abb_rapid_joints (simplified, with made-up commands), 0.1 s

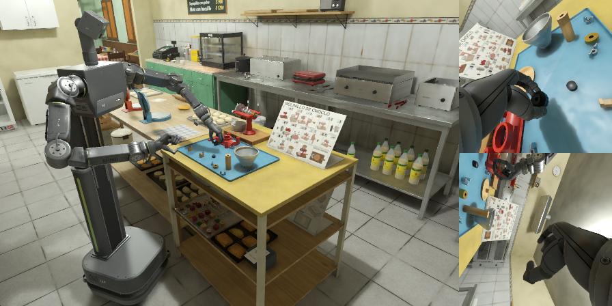R joints 27 45 -58 105 -103 -15 87, 553 -78 219, 97 17 -19, -7 89 45, 26, tips 13 13 91, 13 66 91, 6 37 62, -8 34 56, -18 33 50. L joints 55 61 -85 91 40 -35 52, 546 333 70, 0 0 -100, -100 4 0, 28, tips 13 -19 104, 20 -59 105, 5 -60 105, -8 -36 47, -18 -35 43. Torso joints 897. Base. Camera 1233 -1175 765, -34 84 -42, 93 36 -3
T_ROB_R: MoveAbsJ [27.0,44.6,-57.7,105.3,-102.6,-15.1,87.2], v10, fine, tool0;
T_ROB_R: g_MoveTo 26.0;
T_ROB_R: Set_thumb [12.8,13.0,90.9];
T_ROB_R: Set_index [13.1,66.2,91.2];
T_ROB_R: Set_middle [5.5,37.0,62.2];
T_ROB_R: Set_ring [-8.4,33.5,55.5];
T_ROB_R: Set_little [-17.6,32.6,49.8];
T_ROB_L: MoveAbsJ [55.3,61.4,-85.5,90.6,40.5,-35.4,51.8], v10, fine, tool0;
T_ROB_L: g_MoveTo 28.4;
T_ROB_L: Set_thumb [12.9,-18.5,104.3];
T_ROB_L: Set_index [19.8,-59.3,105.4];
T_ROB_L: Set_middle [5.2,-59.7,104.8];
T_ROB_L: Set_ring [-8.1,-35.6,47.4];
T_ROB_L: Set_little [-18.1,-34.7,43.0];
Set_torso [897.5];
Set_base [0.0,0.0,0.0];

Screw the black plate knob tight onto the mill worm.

T_ROB_R: g_MoveTo 26.5;
T_ROB_R: Set_thumb [12.9,12.9,90.9];
T_ROB_R: Set_index [12.8,66.5,91.1];
T_ROB_R: Set_middle [5.5,36.6,61.7];
T_ROB_R: Set_little [-17.8,32.3,49.1];
T_ROB_L: MoveAbsJ [55.7,61.4,-85.8,90.6,40.7,-35.4,51.7], v20, fine, tool0;
T_ROB_L: g_MoveTo 13.4;
T_ROB_L: Set_thumb [13.5,-32.5,101.3];
T_ROB_L: Set_index [18.8,-51.6,103.2];
T_ROB_L: Set_middle [5.2,-53.3,102.9];
T_ROB_L: Set_ring [-8.2,-35.3,47.6];
T_ROB_L: Set_little [-17.9,-34.7,43.0];
